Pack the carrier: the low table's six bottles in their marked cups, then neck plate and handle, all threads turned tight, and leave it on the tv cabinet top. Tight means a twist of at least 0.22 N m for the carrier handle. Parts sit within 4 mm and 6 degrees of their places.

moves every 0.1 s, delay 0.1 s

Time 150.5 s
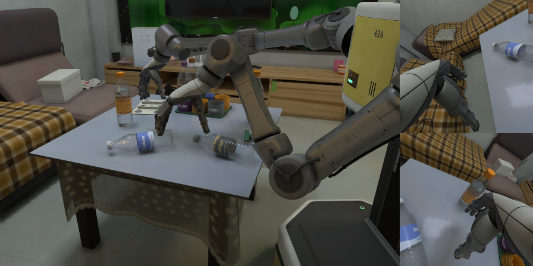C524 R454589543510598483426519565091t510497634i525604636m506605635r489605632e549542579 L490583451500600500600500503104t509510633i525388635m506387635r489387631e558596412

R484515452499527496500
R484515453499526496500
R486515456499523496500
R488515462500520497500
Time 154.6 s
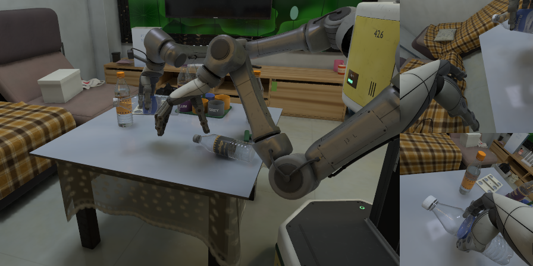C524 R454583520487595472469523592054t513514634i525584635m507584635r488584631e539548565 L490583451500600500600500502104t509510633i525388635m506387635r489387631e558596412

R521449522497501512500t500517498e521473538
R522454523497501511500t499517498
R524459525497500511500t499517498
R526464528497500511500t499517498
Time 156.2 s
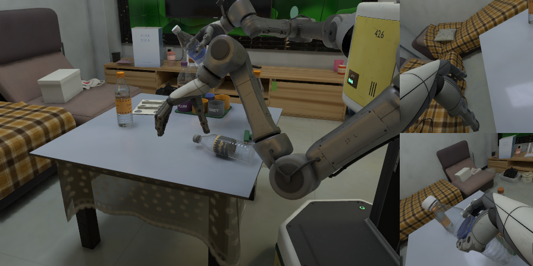C524 R496548571435564460459514590054t513514634i525584635m507584635r488584631e614537609 L490583451500600500600500503104t509510633i525388635m506387635r489387631e558596412

R539502547498502512500t498517498
R539502547497502512500t498517498
R538503546497502511500t498517498m500495499
R535505545497502512500t498517498e547529475
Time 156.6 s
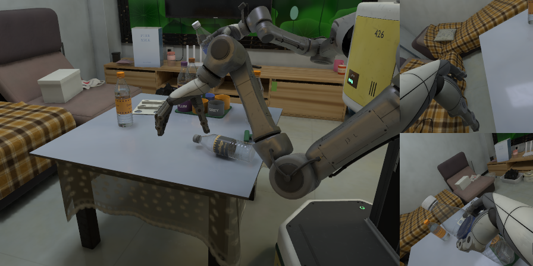C524 R512548590424551459459510590054t513514634i525584635m507584635r488584631e640558602 L490583451500600500600500502104t509510633i525388635m506387635r489387631e558596412

R530507542497501512500t498517498e539524476
R523509540497501512500t498517498e528523478
R515513537497501512500t498517498e517522481
R507517535497502512500t498517498e507522484
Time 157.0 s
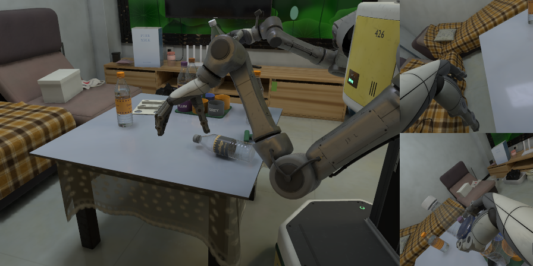C524 R524550610416534459458507591054t513514634i525584635m507584635r488584631e658570591 L490583451500600500600500502104t509510633i525388635m506387635r489387631e558596412

R499521532497502512500t498517498
R491525529497501512500t498517498
R484529526497501512500t498517498
R476532523497502512500t498517498
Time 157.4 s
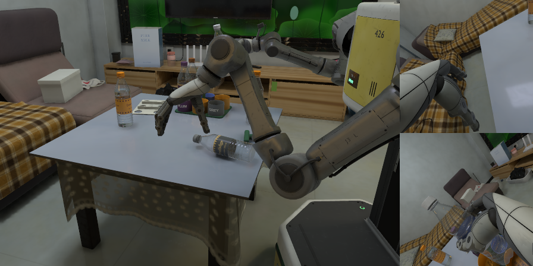C524 R523559623411518458458503591054t513514634i525584635m507584635r488584631e655579587 L490583451500600500600500502104t509510633i525388635m506387635r489387631e558596412

R471535520498502511500t498517498
R470535515498501509500t498517498
R476532509498501507500t498517498
R485526503499501504500t497517498
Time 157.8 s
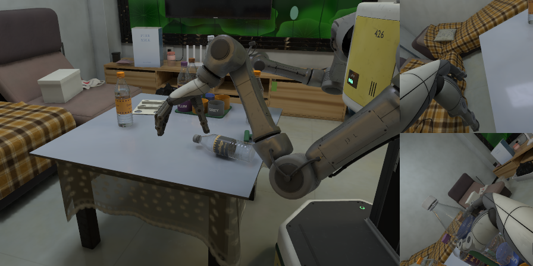C524 R511573631409503459459500591054t513514634i525584635m507584635r488584631e644585586 L490583451500600500600500502104t509510633i525388635m506387635r489387631e558596412

R493518498t497517498
R498508497t497517498
Rt497517498
R501499499t497517498
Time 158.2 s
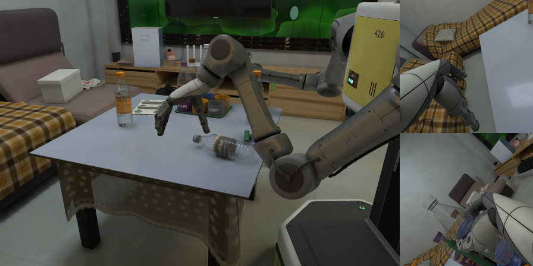C524 R508580631408500460460500592054t513514634i525583635m507584635r488584631e642587585 L490583451500600500600500502104t509510633i525388635m506387635r489387631e558596412

Rt497517498
R501499499t497517498
R503500498501500501500t497517498
R504502498501500502500t497517498
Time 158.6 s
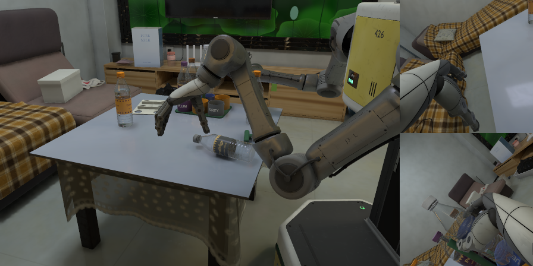C524 R509580631408500460460499592054t513514634i525583635m507584635r488584631e642587585 L490583451500600500600500503104t509510633i525388635m507387635r489387631e558596412

R503503498t497517498
R501504499t497517498
R500505499t497517498
R500504499t497517498
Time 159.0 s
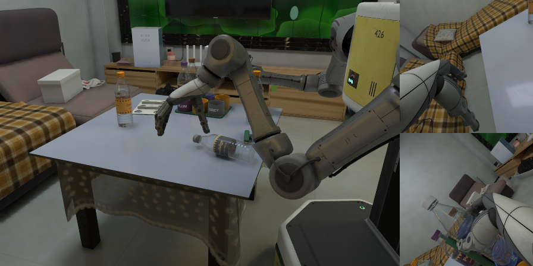C524 R509583631408499460460498592054t513514634i525583635m507584635r488584631e642587585 L490583451500600500600500502104t509510633i525388635m506387635r489387631e558596412

R501504499t497517498
R501504499t497517498
R501505499t497517498
R500504499t496517498i500492499
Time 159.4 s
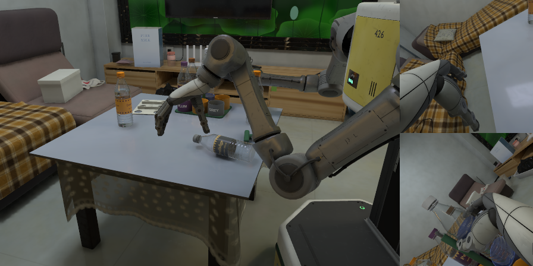C524 R509584631408499460460498592054t513514634i525583635m507584635r488584631e643587585 L490583451500600500600500502104t509510633i525388635m507387635r489387631e558596412

R501505500t496517498
R501504500t496517498
R501504499t496517498
R500504498t496517498
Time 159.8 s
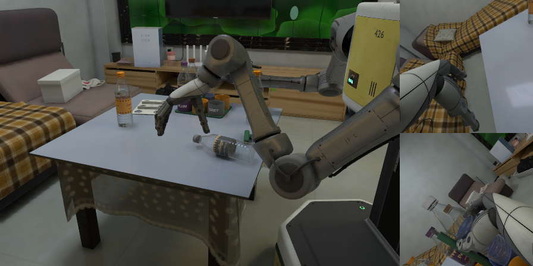C524 R509587631408499460460498592054t513514634i526583635m507584635r488584631e643586585 L490583451500600500600500502104t509510633i525388635m506387635r489387631e558596412

R500505499t496517498
R501505500t496517498
R501504500t496517498
R501504499t496517498
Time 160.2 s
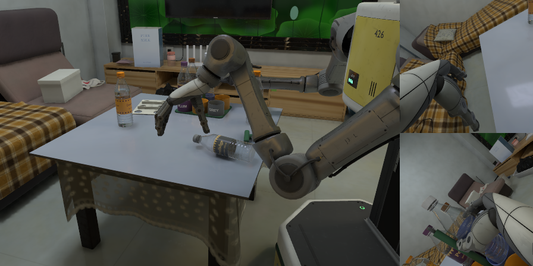C524 R509590631408499460460498592054t513514634i526583635m507584635r488584631e642586586 L490583451500600500600500502104t509510633i525388635m506387635r489387631e558596412

R501504499t496517498
R501505499t496517498
R501504499t496517498
R500504499t496517498
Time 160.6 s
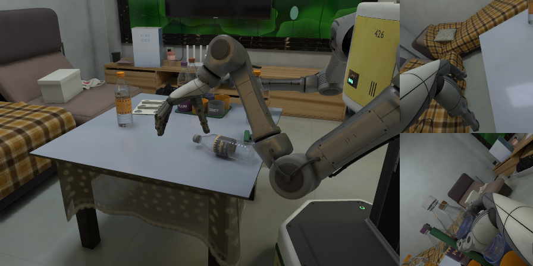C524 R509592631408499460460498592054t513514634i526583635m507584635r488584631e642585586 L490583451500600500600500502104t509510633i525388635m506387635r489387631e558596412

R500505499t496517498
R500505499t496517498
R501504499t496517498
R501504499t496517497
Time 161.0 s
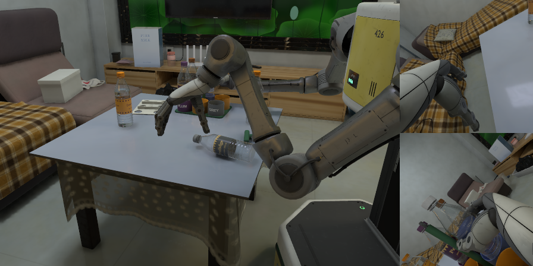C524 R509595631408499460460498592054t513514634i526583635m507584635r488584631e642585586 L490583451500600500600500502104t509510633i525388635m506387635r489387631e558596412

R501505499t496517497
R501505500t496517498
R501504500t496517498
R501504499t496517498
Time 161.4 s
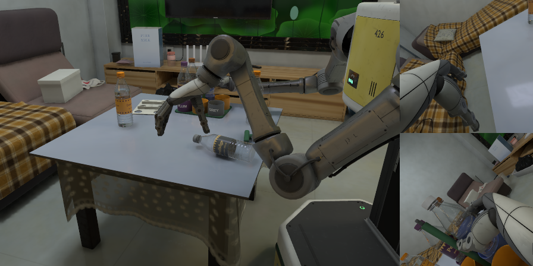C524 R509597631408499460460498592054t513514634i526584636m507584635r489584631e642585587 L490583451500600500600500502104t509510633i525388635m506387635r489387631e558596412

R501506499t496517498
R500499500t496517498m499495499
Rt496516498
R501499499t496517498
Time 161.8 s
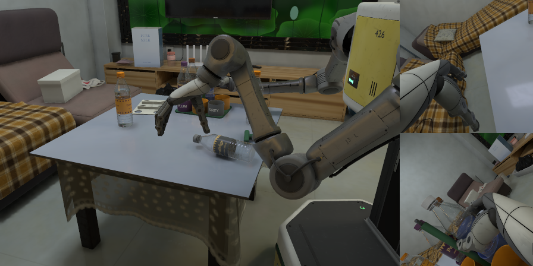C524 R509597631408499460460498592054t513514634i526584636m507584635r488584631e641584587 L490583451500600500600500502104t509510633i525388635m506387635r489387631e558596412

Rt496517498r501497500
Rt495517498
Rt495517498
Rt496514498i499493499m500496499
R500499499t498506500i500497500m500498500r500499500
R500498499t500499500i500501500m500501500r500501500
hold
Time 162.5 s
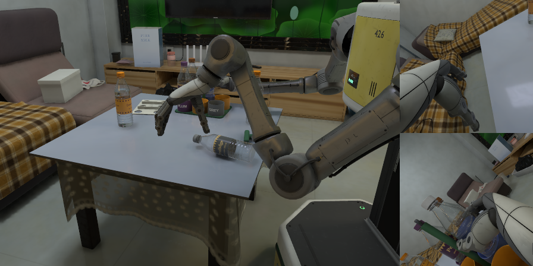C524 R509597631408499460460499592055t512513634i526584636m507584635r489584632e642585587 L490583451500600500600500502104t509510633i525388635m506387635r489387631e558596412

Ri500501500m500501500r500501500
Rt500501500i500501500m500501500r500501500
Rt500499500i500502500m500502500r500503500
Rt499496500i500507500m500507500r500508500
R502498499t499492500i499512500m500510500r500510500
R509496502t498491500i499511500m500511500r500511500
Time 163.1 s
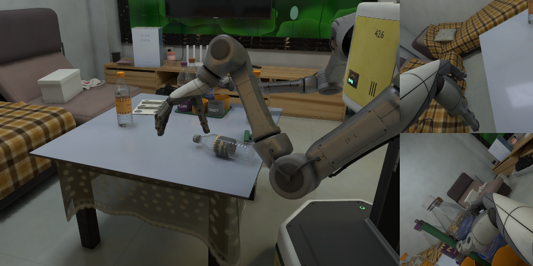C524 R509597631408499460460499592063t512510634i526588636m507588636r489589632e642585587 L490583451500600500600500502104t509510633i525388635m506387635r489387631e558596412

R518492507t498491500i499510500m500510500r500510500
R525485510501500500500t499491500i500509500m500510500r500510500
R527477511502499499500i500507500m500508500r500508499
R516468503503499497500
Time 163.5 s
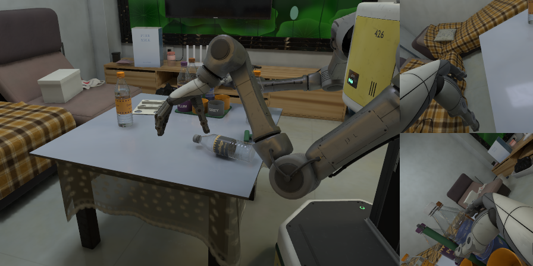C524 R515594633408500460460498592089t510498634i525603636m507602636r489603632e647580589 L490583451500600500600500502104t509510633i525388635m506387635r489387631e558596412

R499459495504498496500
R484453487505498495500
R478451484505498494500
R476450483505498493500
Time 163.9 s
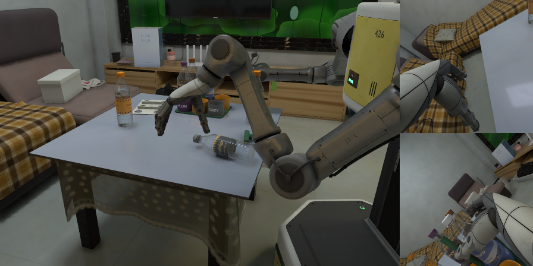C524 R516580632410507458458496590096t509495634i525607636m507607636r489608631e650577589 L490583451500600500600500503104t509510633i525388635m506387635r489387631e558596412

R475449482506497493500
R473452481507497493500e474484517
R472457480508497492500
R468465478509497489500
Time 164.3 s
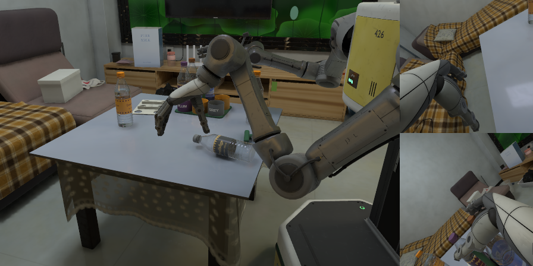C524 R506560625412520456454493589096t509495634i525607636m507607636r489608631e641577593 L490583451500600500600500502104t509510633i525388635m506387635r489387631e558596412

R464473475510496487500
R459482471512495486500
R455488469514494484500
R453493468515494483500
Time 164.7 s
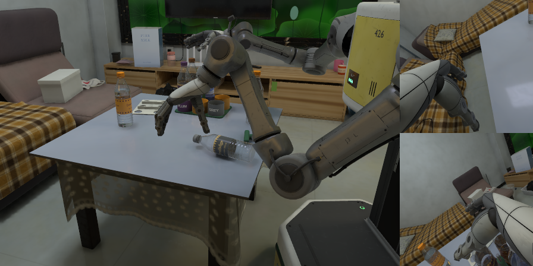C524 R491550615420541456448490585096t509495634i525607636m507607636r489608631e626565601 L490583451500600500600500503104t509510633i525388635m506387635r489387631e558596412

R453495468515494482500
R452496467515494482500
R452495467515495482500
R452495468515495482500
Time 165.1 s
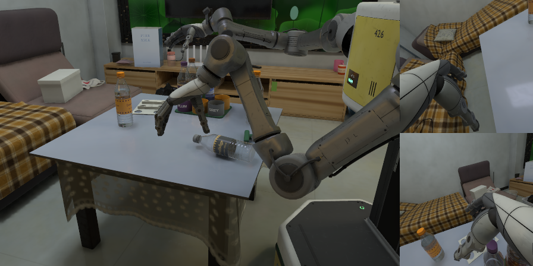C524 R469550601440571462437488576096t509495634i525607636m507607636r489608631e598542606 L490583451500600500600500503104t509510633i525388635m506387635r489387631e558596412

R452496467515494482500
R451496465515494482500
R450497464515494482500
R449497463515494482500
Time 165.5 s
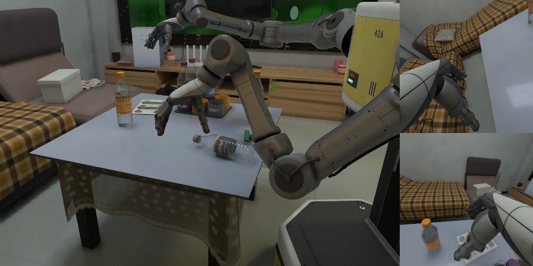C524 R452550591461588473429490570096t509495634i525607636m507607636r489608631e575537599 L490583451500600500600500502104t509510633i525388635m506387635r489387631e558596412

R449498462515493482500
R451500462514494484500
R453505464513494485500
R461513469511496489500
